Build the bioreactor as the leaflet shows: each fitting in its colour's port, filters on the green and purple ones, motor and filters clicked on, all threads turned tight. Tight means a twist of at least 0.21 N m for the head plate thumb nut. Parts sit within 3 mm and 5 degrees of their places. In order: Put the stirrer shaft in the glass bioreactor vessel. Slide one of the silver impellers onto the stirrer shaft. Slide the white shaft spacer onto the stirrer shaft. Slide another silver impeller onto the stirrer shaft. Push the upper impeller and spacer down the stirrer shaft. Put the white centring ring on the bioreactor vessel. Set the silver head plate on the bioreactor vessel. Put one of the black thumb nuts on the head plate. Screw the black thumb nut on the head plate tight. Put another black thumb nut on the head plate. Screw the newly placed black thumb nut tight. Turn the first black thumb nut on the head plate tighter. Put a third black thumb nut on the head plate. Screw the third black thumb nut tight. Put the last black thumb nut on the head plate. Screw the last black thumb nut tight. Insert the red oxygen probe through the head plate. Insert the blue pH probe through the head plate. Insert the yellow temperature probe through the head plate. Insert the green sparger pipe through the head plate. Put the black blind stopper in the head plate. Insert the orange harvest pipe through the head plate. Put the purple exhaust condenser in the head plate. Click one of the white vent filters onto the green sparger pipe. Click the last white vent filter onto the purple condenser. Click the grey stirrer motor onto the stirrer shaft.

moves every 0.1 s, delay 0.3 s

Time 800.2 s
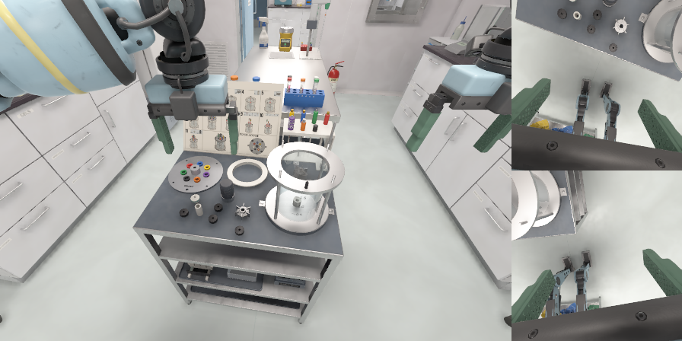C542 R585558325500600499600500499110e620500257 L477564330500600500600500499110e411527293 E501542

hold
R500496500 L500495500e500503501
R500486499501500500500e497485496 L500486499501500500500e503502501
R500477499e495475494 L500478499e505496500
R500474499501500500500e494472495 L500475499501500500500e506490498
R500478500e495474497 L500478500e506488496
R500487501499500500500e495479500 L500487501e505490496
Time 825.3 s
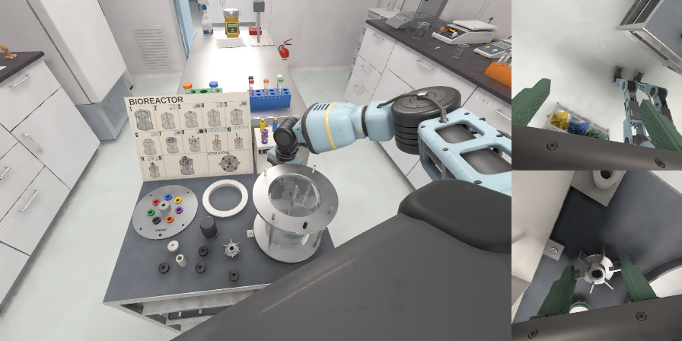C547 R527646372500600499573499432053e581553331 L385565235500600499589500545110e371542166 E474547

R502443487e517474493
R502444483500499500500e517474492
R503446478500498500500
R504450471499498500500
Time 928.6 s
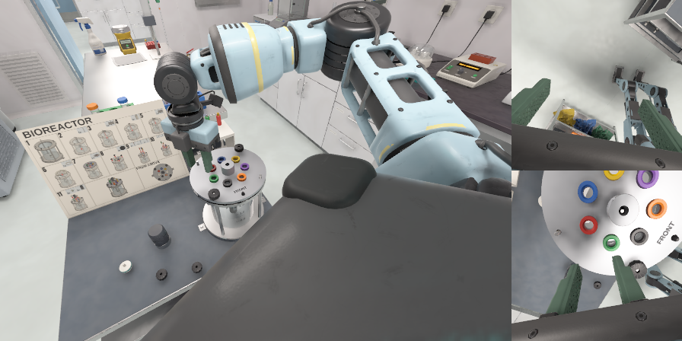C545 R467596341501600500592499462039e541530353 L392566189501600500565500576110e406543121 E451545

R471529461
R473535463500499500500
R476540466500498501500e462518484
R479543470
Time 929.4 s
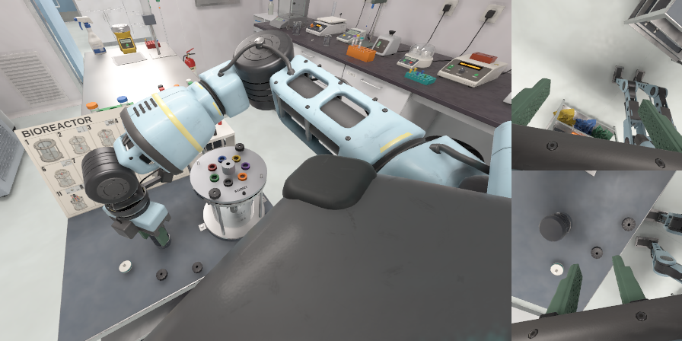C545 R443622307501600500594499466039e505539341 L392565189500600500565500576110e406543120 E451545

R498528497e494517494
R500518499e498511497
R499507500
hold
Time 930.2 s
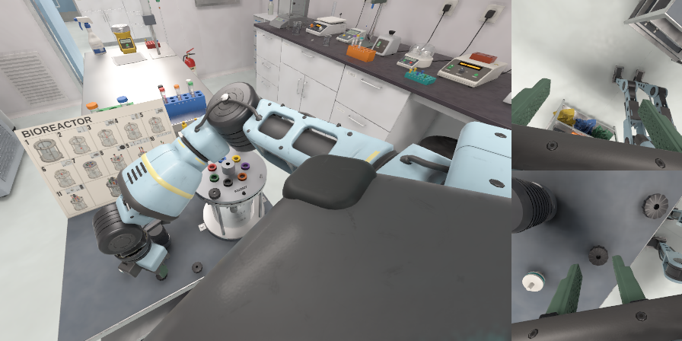C545 R438647301501600501594499466039e495555334 L392565189501600500565500576110e406543120 E451545

R501510500
R501516500
R501520500499501500500
R501517500
R500511500
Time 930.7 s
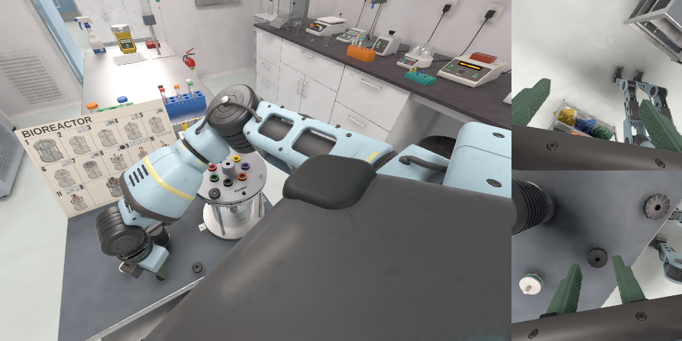C545 R438649301501600501594499466039e495557334 L392565189501600500565500576110e406543120 E451545

R500506500
hold
R500501500
R500501500500500500474
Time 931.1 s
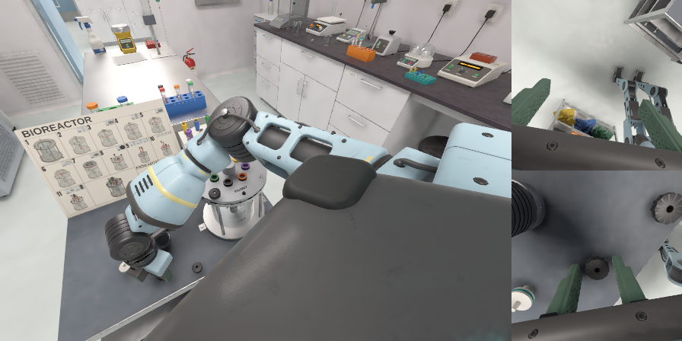C545 R438656301501600500594499466039e495562333 L392565189501600500565500576110e406543120 E451545

hold
hold
hold
hold
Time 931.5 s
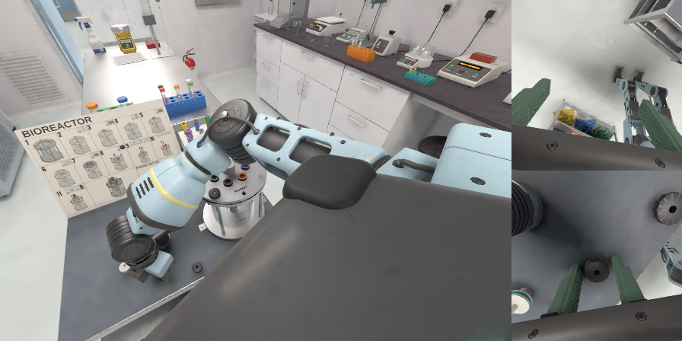C545 R438657301501600500594499466031e495562333 L392565189501600500565500576110e406543120 E451545

hold
R500491500
R501481501500499500500e501484504
R502468506500496500500
R504458511500491500500
R506452518500485500500
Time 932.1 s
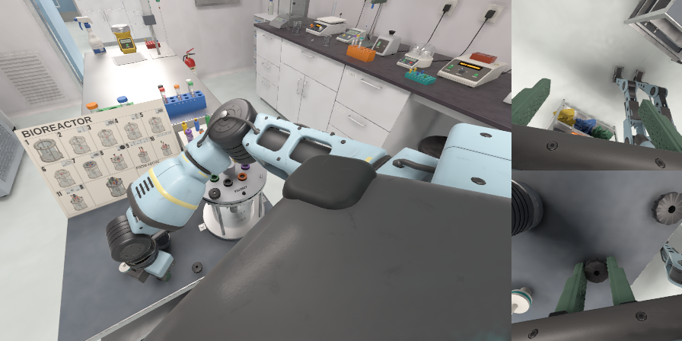C545 R439656301501600500594499466026e495561333 L392565189501600500565500576110e406543120 E451545

R508451525500480500500e521468516
R510452531500475500500
R512455534500471499500
R513459537500469499500
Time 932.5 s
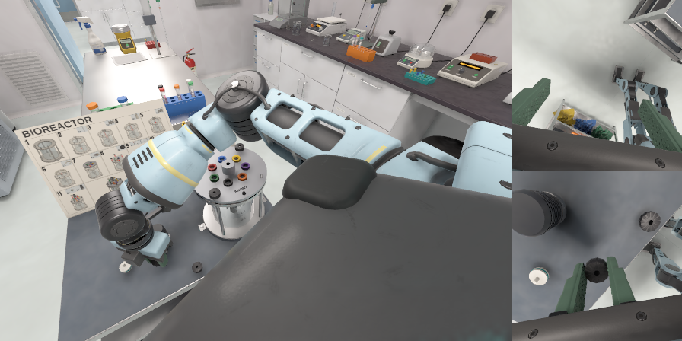C545 R440639305500600500598500479026e500550338 L392565189501600500565500576110e406543120 E451545

R513463539500468500500
R513466540500468500500
R513469539501467500500e526487508
R513473540501467500500e522489506
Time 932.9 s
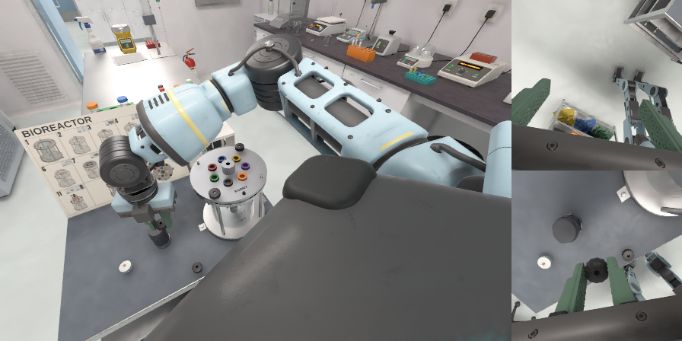C545 R446617322501600499596500526026e516537347 L392565189501600500565500576110e406543120 E451545

R513475539500468500500
R513479539500467499500
R513482539501468500500
R511490534501471500500
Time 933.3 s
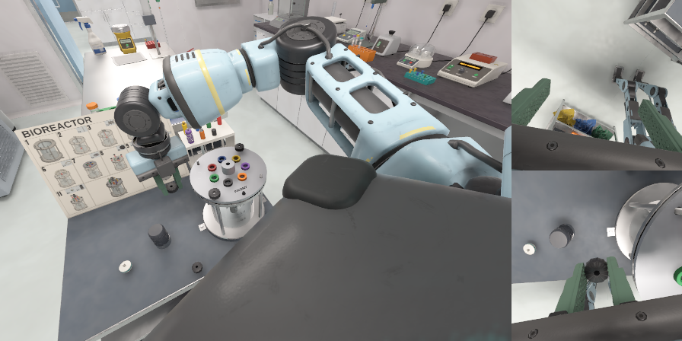C545 R451605337500600499576500565026e525534350 L392565189501600500565500576110e406543120 E451545

R509496528500476500500
R506503519500484500500
R503507511501491500500
R501506504
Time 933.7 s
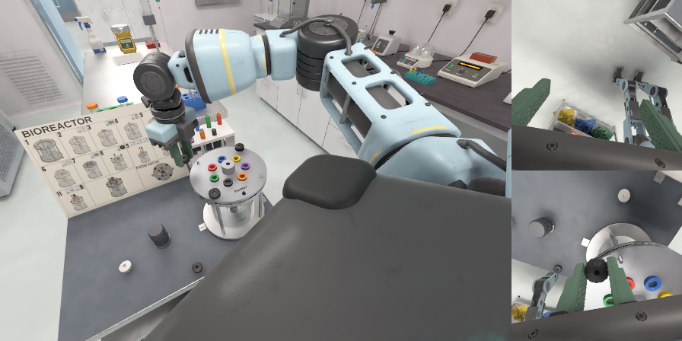C545 R457597353500600499539501592026e532534352 L392565189501600500565500576110e406543120 E451545

hold
hold
R503502498
R507504497499500499500e505499501
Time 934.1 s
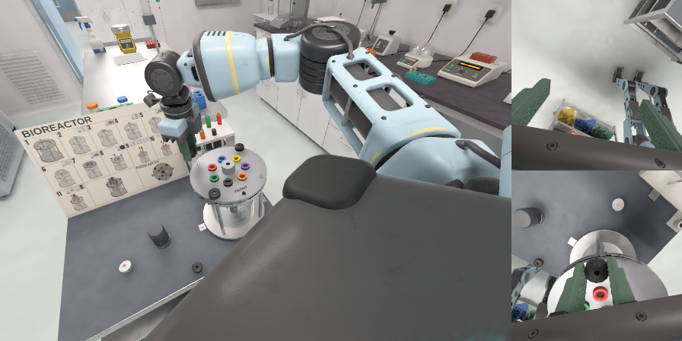C545 R458599359500600499524501597026e534536352 L392565189501600500565500576110e406543120 E451545

R509505497e506498501
R509505497
R505506498
R502509500
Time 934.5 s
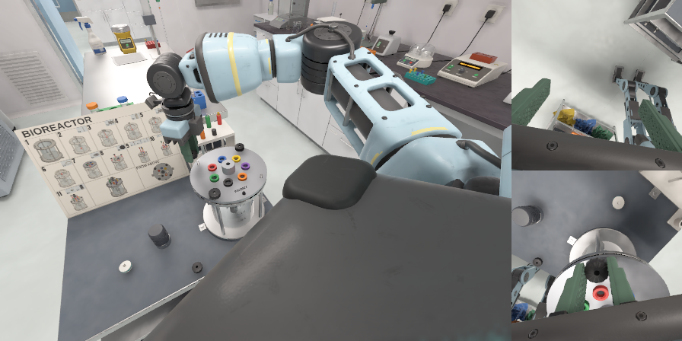C545 R460600358501600499524501597026e535535353 L392565189501600500565500576110e406543120 E451545

R500507500
R500506500
R500504500
R500502500500501500500
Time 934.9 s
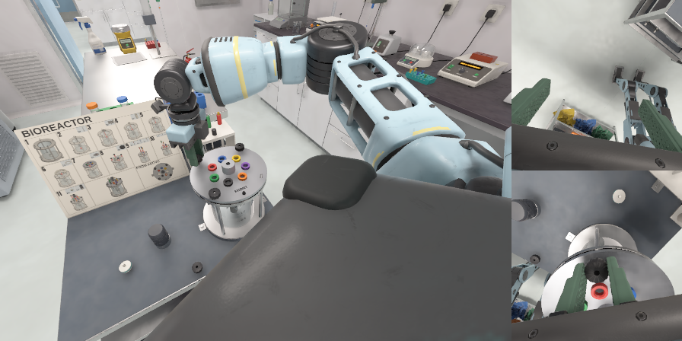C545 R462603357501600498524501597026e537536353 L392565189501600500565500576110e406543120 E451545

R500503500500508500500
R500503500500518500500
R500503500500534500500e499497499
R500503500500546500500
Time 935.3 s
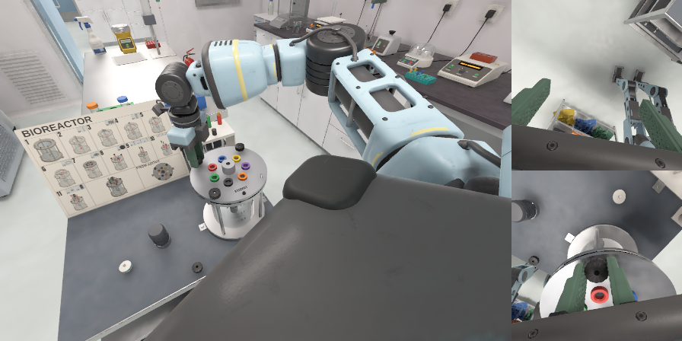C545 R462604357501600499524501597026e537537353 L392565189501600500565500576110e406543120 E451545

R500503500500540499500
R500503500500526499500
R500502500500513500500
hold
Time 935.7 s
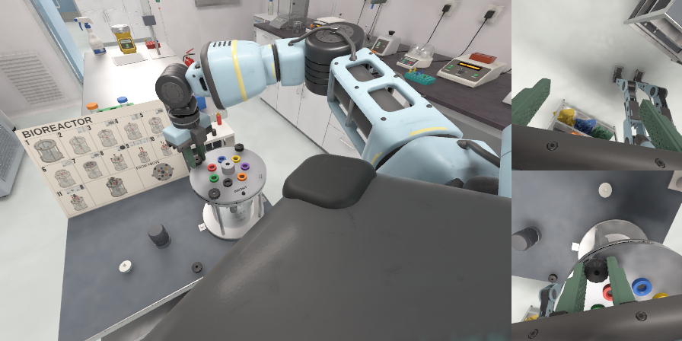C545 R462605358501600499565501576026e536537353 L392566189500600500565500576110e406543120 E451545

hold
R500502500500492500500
R500502500500482500500
R500502500500472500500e499499500
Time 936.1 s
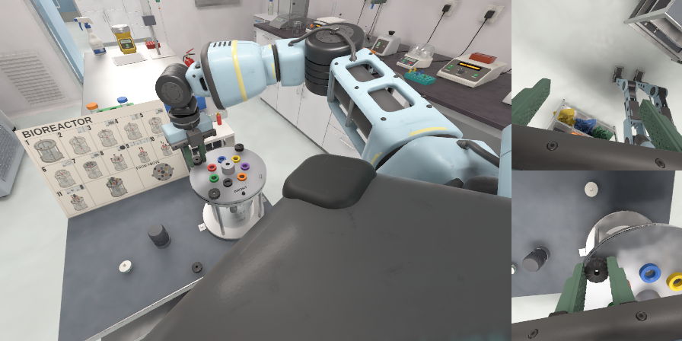C545 R462605358501600498582500558026e537537353 L392566189501600500565500576110e406543120 E451545

R500502500500465500500
R500503500500462500500
R500503500500462500500
R500503500500469500500
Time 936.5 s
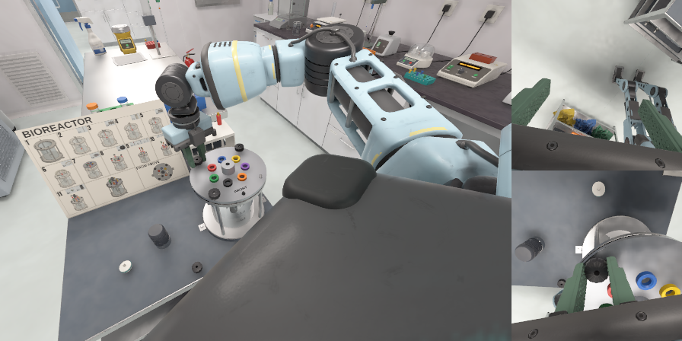C545 R462605357501600498566501575026e537536353 L392566189501600500565500576110e406543120 E451545

R500503500500479500500
R500503500500495500500
R500503500500512500500e499498500
R500503500500526500500
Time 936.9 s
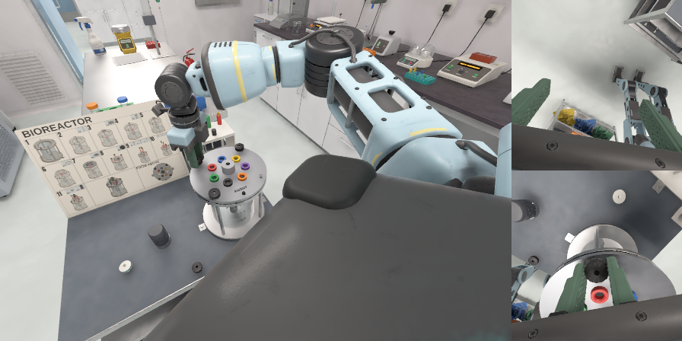C545 R462604357501600499519501598026e537538353 L392565189501600500565500576110e406543120 E451545

R500503500500534500500
R500503500500537500500e499497499
R500503500500537500500
R500503500500531500500
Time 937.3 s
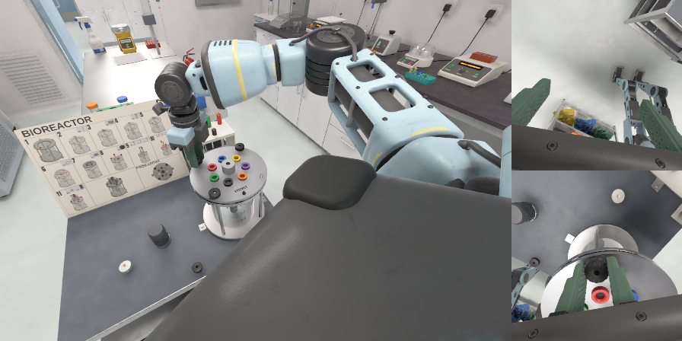C545 R462604357501600499532501595026e537537353 L392565188501600500565500576110e406543120 E451545

R500503500500522500500
R500502500500512500500
hold
hold
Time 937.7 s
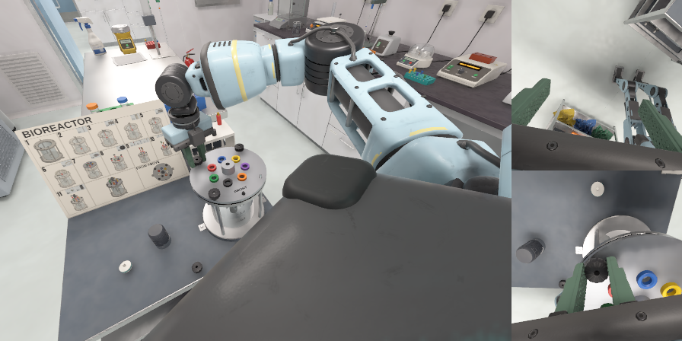C545 R462605358501600499575500566026e536537353 L392566189501600500565500576110e406543121 E451545

R500502500500491500500
R500502500500482500500
R500502500500473500500e499500500
R500503500500465500500
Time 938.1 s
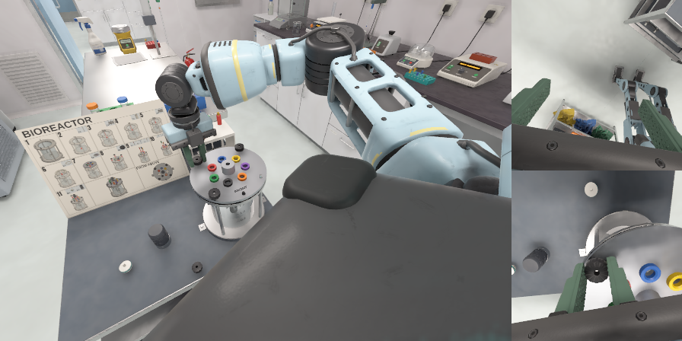C545 R462605357501600499581500559026e537537353 L392566189501600500565500576110e406543120 E451545

R500503500500461500500
R500503500500462500500
R500503500500469500500e500500500
R500503500500478500500
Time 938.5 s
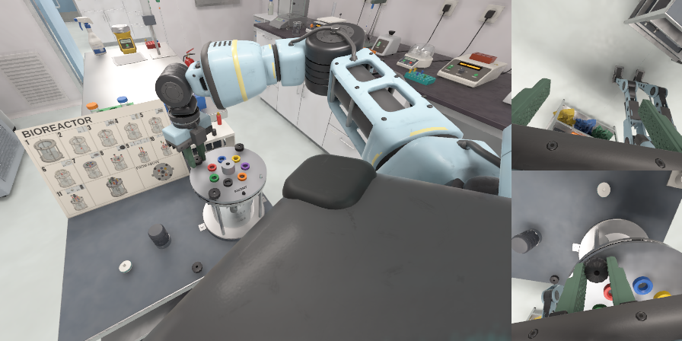C545 R462604358501600499555501584026e537537353 L392566189501600500565500576110e406543120 E451545

R500503500500495500500
R500503500500512500500
R500503500500526500500
R500503500500534500500
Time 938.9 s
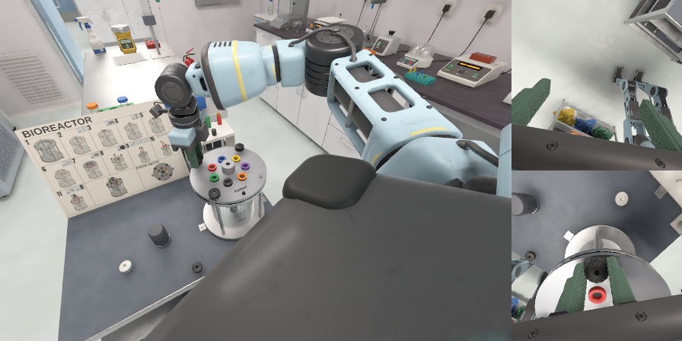C545 R462604357501600499513501599026e537537353 L392566189501600500565500576110e406543121 E451545

R500503500500537500500e499498500
R500503500500537500500
R500503500500530500500
R500503500500522500500
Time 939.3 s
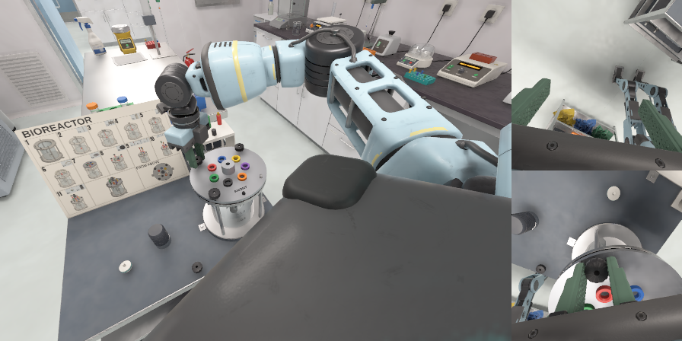C545 R462604357501600499545500589026e537537353 L392565189501600500565500576110e406543120 E451545

R500502500500512500500
hold
hold
R500503500500500500510
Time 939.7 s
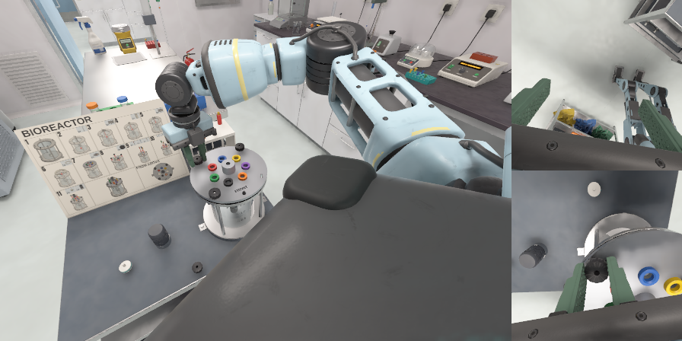C545 R462604357501600499579500561026e537536353 L392565188501600500565500576110e406543120 E451545

hold
hold
hold
R500498500e499495499
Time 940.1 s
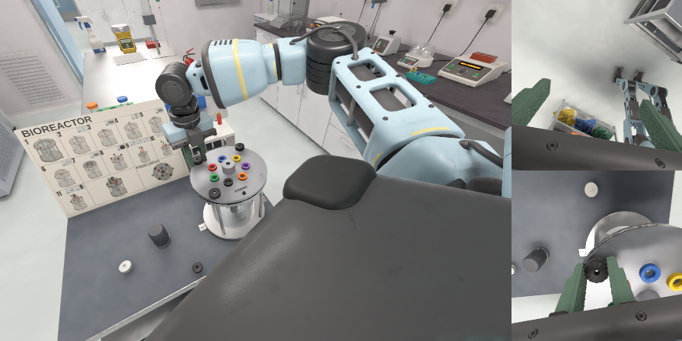C545 R462604357501600499582500558034e537537353 L392565188501600500565500576110e406543120 E451545

R500491500
R500485501500500501500
R503490504501500508500
R505497507502500515500
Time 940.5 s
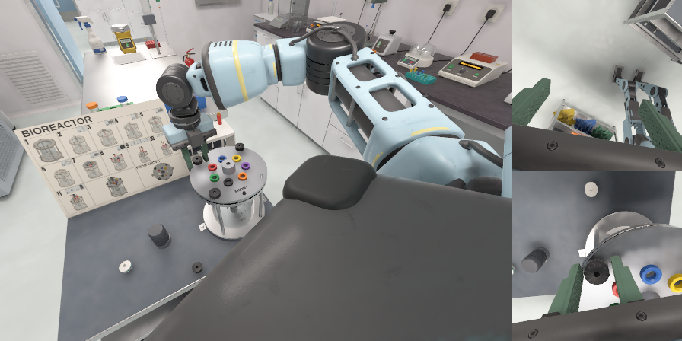C545 R462604357501600499582500558036e537535353 L392565189501600500565500576110e406543120 E451545

R504503506502500511500
R501507503501500504500
R496506506
R494506511
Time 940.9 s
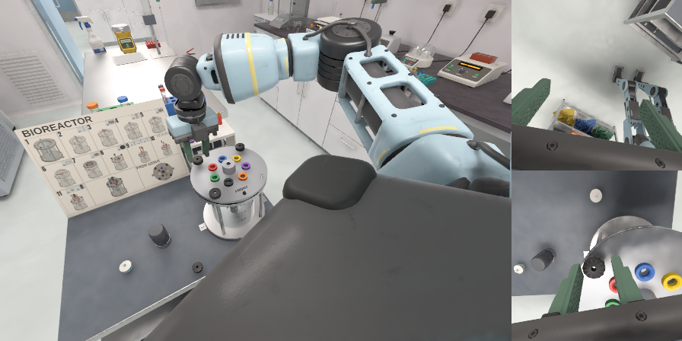C545 R463601359489599501581508558036e545535354 L392565189501600500565500576110e406543120 E451545

R500506515
R508506514
R514506507
R516506498
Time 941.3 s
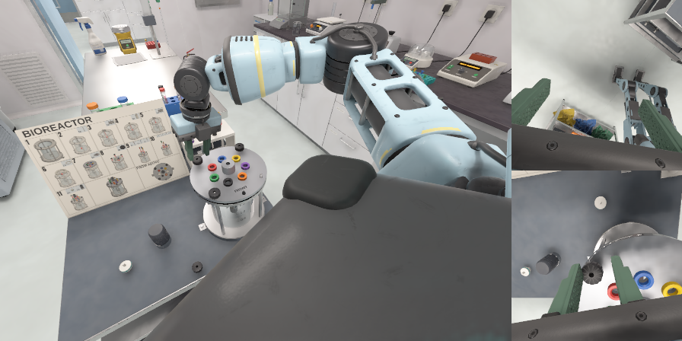C545 R462601362485599501580512558036e546537355 L392565189501600500565500576110e406543121 E451545

R511506490
R503506486e500496499
R494506488
R487506493
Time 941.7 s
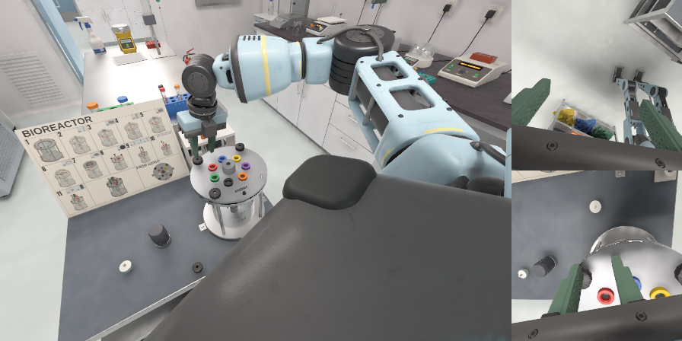C545 R466601364484599501581512558037e550537354 L392565189501600500565500576110e406543120 E451545

R487506503
R491506511
R500506515
R509506514
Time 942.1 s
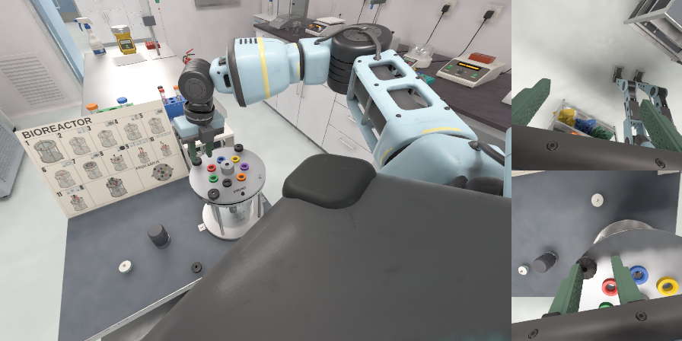C545 R464602360485599501581512558036e547537355 L392566189500600500565500576110e405543121 E451545

R515506506
R516506498
R510506490
R503506486
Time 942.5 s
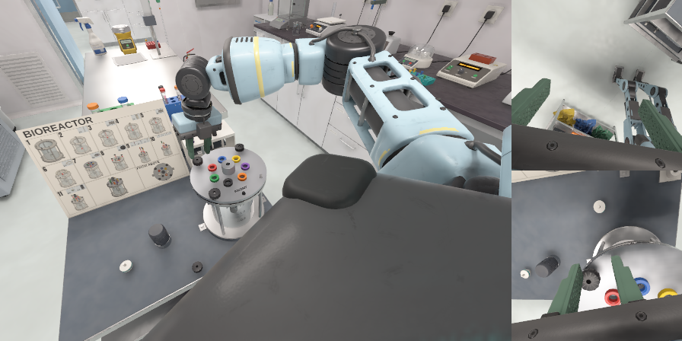C545 R463602364485599501580512558037e547538355 L392566189501600500565500576110e406543121 E451545

R494506488
R488506493
R487506503
R490506511
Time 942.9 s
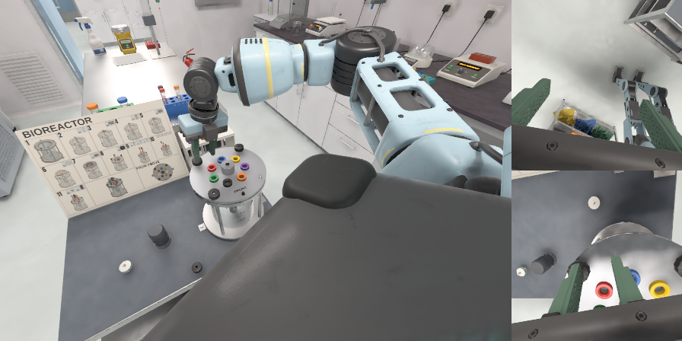C545 R466602361484599502581512558036e550538355 L392566189501600500565500576110e406543120 E451545

R499506515e497499500
R508506514
R515506506
R517506498
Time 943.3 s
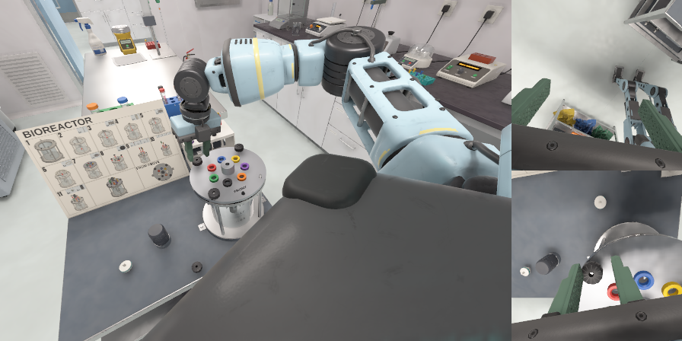C545 R462602362485599501580512558036e545538355 L392566189501600500565500576110e406543121 E451545

R511506490
R503506486
R494506488
R488506494
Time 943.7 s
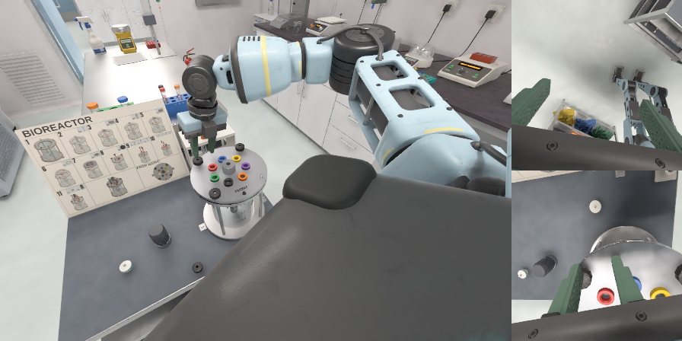C545 R466602363484599501581512558037e550537354 L392565189501600500565500576110e406543120 E451545

R487506503
R491506511
R499506515
R508506514
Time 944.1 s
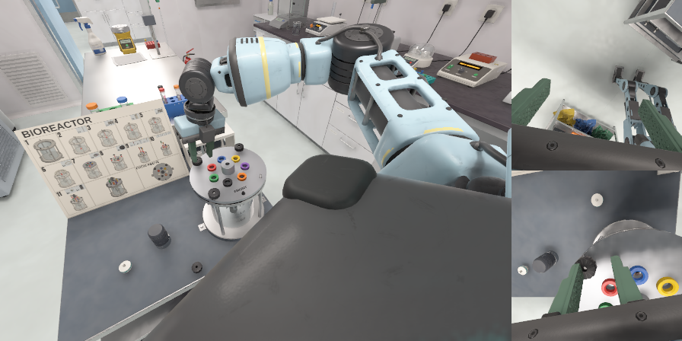C545 R463602360485599501581512558036e546537354 L392565189500600500565500576110e406543121 E451545

R515506507
R516506498e513498500
R511506490
R503506486
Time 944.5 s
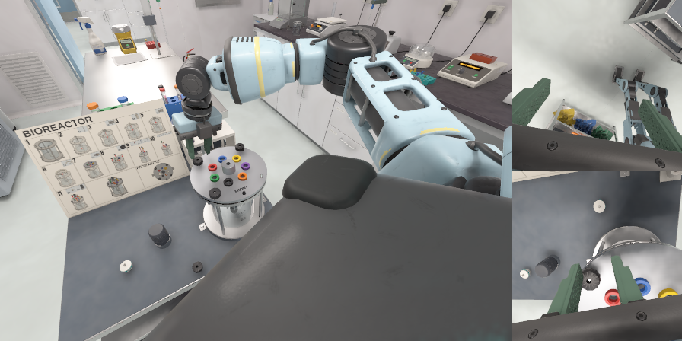C545 R463602364485599501580512558037e547538355 L392566189501600500565500576110e406543121 E451545

R494506488
R488506494
R487506503
R491506511
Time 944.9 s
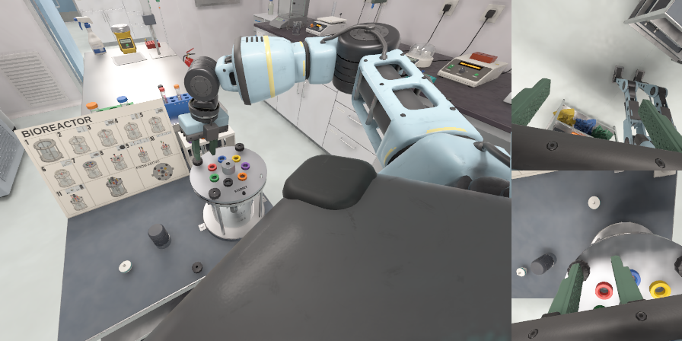C545 R467602361484599502581512558036e551537354 L392565189501600500565500576110e406543120 E451545

R500506515
R509506514
R515506506
R516506498
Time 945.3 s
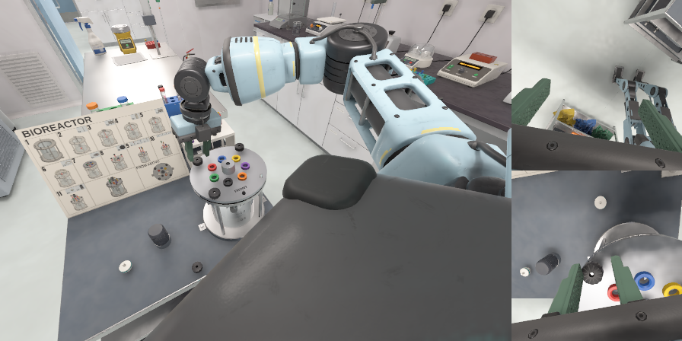C545 R462602362485599501580512558037e546537354 L392565189501600500565500576110e406543121 E451545

R510506490
R503506486
R494506488e490496499
R488506494
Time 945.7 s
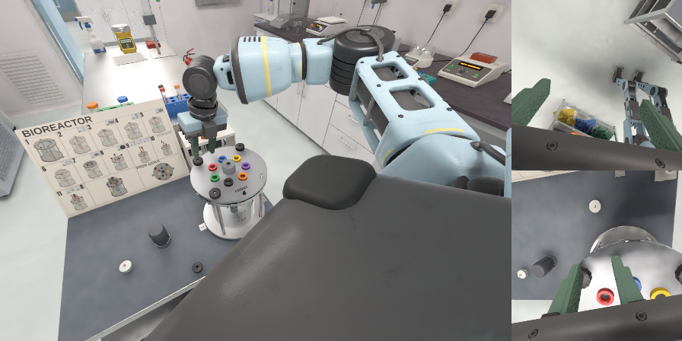C545 R467602363484599501581512558037e551537354 L392565189501600500565500576110e406543120 E451545

R487506503
R490506510
R495506510
hold
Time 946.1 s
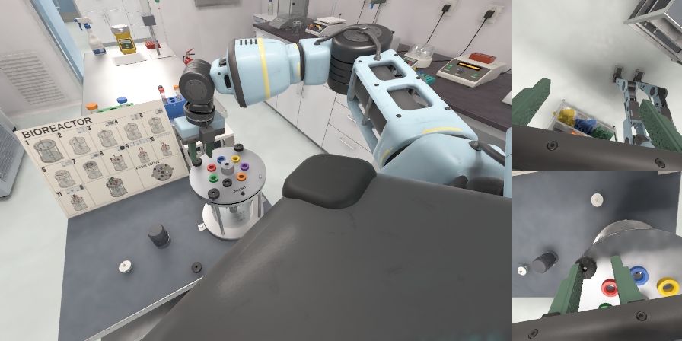C545 R464603360485599501581512558036e547537355 L392566189500600500565500576110e405543121 E451545

hold
hold
R505505507
R510505511
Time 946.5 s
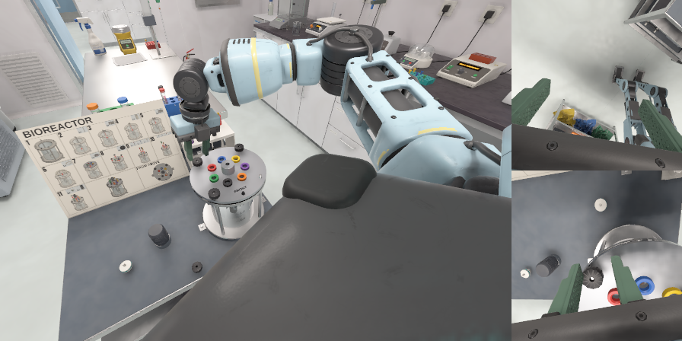C545 R461603362485599501581512558036e545537354 L392566189501600500565500576110e406543121 E451545

R515505506
R516505498
R510505490
R503505486
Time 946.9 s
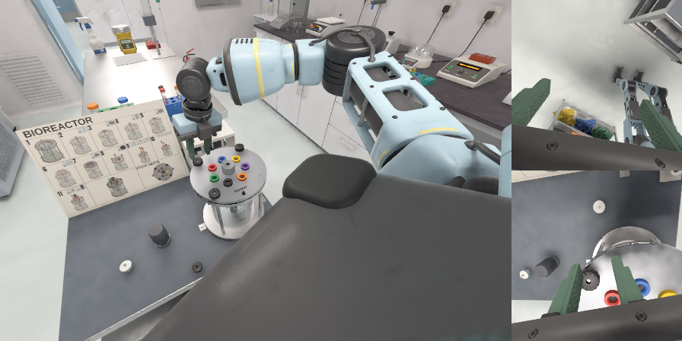C545 R464603365484599501581512558037e548538355 L392566189501600500565500576110e406543121 E451545

R494505488
R487506492
R486506501
R490506510
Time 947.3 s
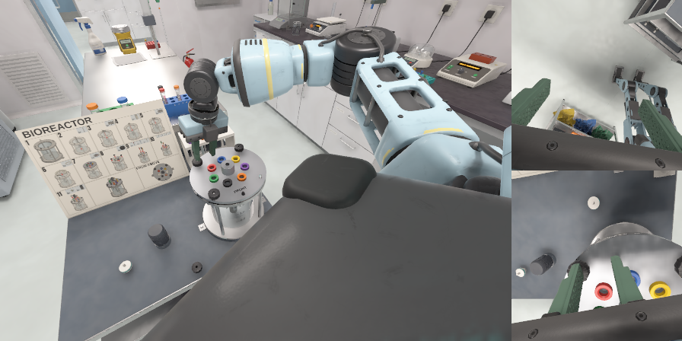C545 R466603362484599502581512557036e550538354 L392566189501600500565500576110e406543120 E451545

R499506515
R507506515e506498500
R514506508e512497500
R516506500e513502501
